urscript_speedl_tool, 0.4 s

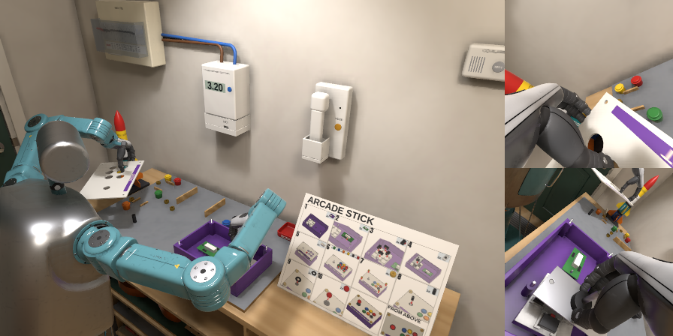R -40 739 894, 0 100 0, -69 0 72, 24, tips 16 27 124, 23 66 125, 7 65 126. L -513 658 1304, 1 100 4, -15 4 -99, 65, tips 15 -7 124, 21 -88 125, 4 -86 126. Base. Camera 842, 0 46 89, 100 1 0

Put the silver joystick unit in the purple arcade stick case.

speedl(in_tool([0.037, -0.003, 0.025, -0.01, 0.00, -0.17]), a=5) # right
rq_move(229) # right
set_thumb([0.000, 0.000, 0.000]) # right
set_index([0.000, 0.000, 0.000]) # right
set_middle([0.000, 0.000, 0.000]) # right
speedl(in_tool([0.000, 0.000, 0.000, 0.00, 0.00, 0.00]), a=5) # left
rq_move(122) # left
set_thumb([0.004, 0.000, 0.000]) # left
set_index([0.000, 0.000, 0.000]) # left
set_middle([0.000, 0.000, 0.000]) # left
set_base([0.000, 0.000, 0.000])
